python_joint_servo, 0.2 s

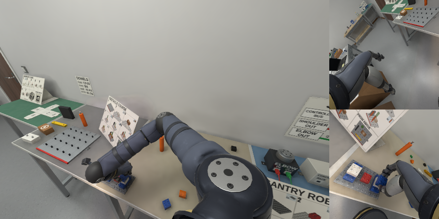R joints 74 39 -104 101 53 -102 151, 486 -260 68, 0 0 -100, 14 -99 0, 25, tips 15 26 124, 23 66 125, 8 66 125, -10 43 56, -22 42 51. L joints 88 70 -60 124 76 -92 51, 471 287 399, 0 0 -100, -100 0 0, 96, tips 15 12 123, 23 -106 124, 6 -106 125, -10 -40 67, -21 -39 60. Torso joints 818. Base. Head -56 31. Camera 101 -74 691, 48 -71 -52, -82 -57 0
right.servo_j([1.286, 0.677, -1.809, 1.767, 0.933, -1.785, 2.630])
right.gripper.move(0.025)
right.move_thumb(0.015, 0.026, 0.124)
right.move_index(0.023, 0.066, 0.125)
right.move_middle(0.008, 0.066, 0.125)
right.move_ring(-0.010, 0.043, 0.056)
right.move_little(-0.022, 0.042, 0.051)
left.servo_j([1.543, 1.221, -1.041, 2.165, 1.330, -1.600, 0.882])
left.gripper.move(0.096)
left.move_thumb(0.015, 0.012, 0.123)
left.move_index(0.023, -0.106, 0.124)
left.move_middle(0.006, -0.106, 0.125)
left.move_ring(-0.010, -0.040, 0.067)
left.move_little(-0.021, -0.039, 0.060)
torso.move(0.818)
base.move(0.000, 0.000, 0.000)
head.move(-0.969, 0.544)

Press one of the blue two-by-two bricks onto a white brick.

right.servo_j([1.272, 0.673, -1.813, 1.750, 0.923, -1.769, 2.627])
right.gripper.move(0.010)
right.move_thumb(0.020, 0.062, 0.109)
right.move_index(0.022, 0.047, 0.118)
right.move_middle(0.006, 0.047, 0.117)
right.move_ring(-0.011, 0.043, 0.056)
left.servo_j([1.543, 1.214, -1.043, 2.159, 1.327, -1.601, 0.882])
